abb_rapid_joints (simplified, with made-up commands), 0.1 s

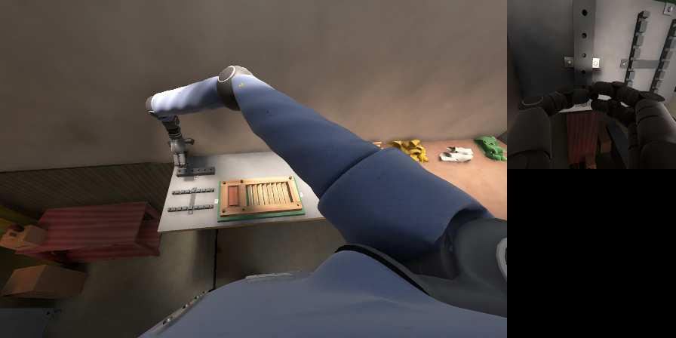R joints 89 -10 -120 49 -69 29 -18, 852 193 97, -20 4 -98, -96 18 20, 2, tips 0 -14 158, 15 12 160, -15 10 159. Torso joints 927. Base. Head -15 50. Camera 134 -19 837, 61 -17 -77, -26 -97 0
MoveAbsJ [88.9,-10.1,-120.2,48.8,-69.4,29.2,-17.8], v10, fine, tool0;
g_MoveTo 2.0;
Set_thumb [0.0,-13.7,158.3];
Set_index [15.2,12.1,160.1];
Set_middle [-15.2,9.7,159.4];
Set_torso [927.0];
Set_base [0.0,0.0,0.0];
Set_head [-15.1,50.5];

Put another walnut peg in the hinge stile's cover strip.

MoveAbsJ [90.4,-2.8,-116.8,61.0,-69.2,24.4,-13.9], v500, fine, tool0;
g_MoveTo 0.0;
Set_thumb [0.0,-9.7,156.3];
Set_index [15.2,7.6,158.1];
Set_middle [-15.2,6.7,158.4];
